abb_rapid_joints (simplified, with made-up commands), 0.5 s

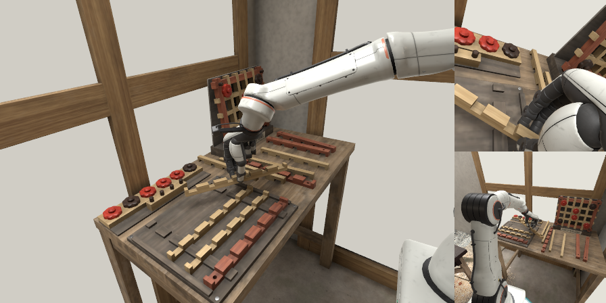R joints -7 12 100 -48 56 48, 667 5 83, -5 3 -100, 78 -62 -6, 12, tips 22 51 176, 34 83 178, 9 84 178, -14 60 79, -31 60 72. Torso joints 343. Base. Camera 286 625 524, 50 -75 -44, -84 -53 -6
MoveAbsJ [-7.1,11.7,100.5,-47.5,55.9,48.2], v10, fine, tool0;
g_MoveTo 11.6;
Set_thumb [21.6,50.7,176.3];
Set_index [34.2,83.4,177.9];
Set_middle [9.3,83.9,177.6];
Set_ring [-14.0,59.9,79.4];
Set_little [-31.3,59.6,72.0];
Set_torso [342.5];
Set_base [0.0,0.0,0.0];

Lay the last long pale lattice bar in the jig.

MoveAbsJ [-11.8,16.2,94.3,-34.1,48.9,27.7], v300, fine, tool0;
g_MoveTo 0.2;
Set_thumb [25.3,82.7,163.8];
Set_index [30.4,67.6,172.1];
Set_middle [8.0,68.3,170.3];
Set_ring [-14.2,60.2,79.2];
Set_little [-30.7,59.6,71.9];
